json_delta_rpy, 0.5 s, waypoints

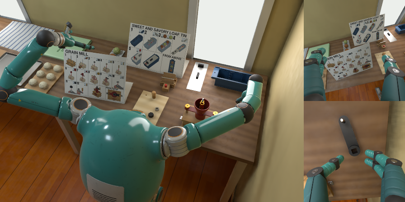R 559 -502 64, -1 0 -100, -9 -100 0, 49, tips 0 -33 145, 12 33 146, -12 32 147. L 341 366 512, 79 -7 -61, -22 -96 -18, 126, tips 0 75 145, 12 -74 147, -12 -74 147. Base. Camera -520 -388 1338, 58 26 -77, 36 -93 -4

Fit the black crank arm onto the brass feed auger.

{"right": {"position": {"x": 0.8, "y": -0.1, "z": -38.5}, "grip": 0.37, "thumb": {"thumb_x": 0.0, "thumb_y": 1.9, "thumb_z": 0.0}, "index": {"index_x": 0.0, "index_y": -2.0, "index_z": 0.0}, "middle": {"middle_x": 0.0, "middle_y": -2.3, "middle_z": 0.0}}, "left": {"position": {"x": 0.2, "y": -0.2, "z": 0.0}, "rotation": {"roll": 0.0, "pitch": -0.7, "yaw": 0.0}}, "base": {"forward": -0.2, "left": 0.4, "turn_left": 0.0}}
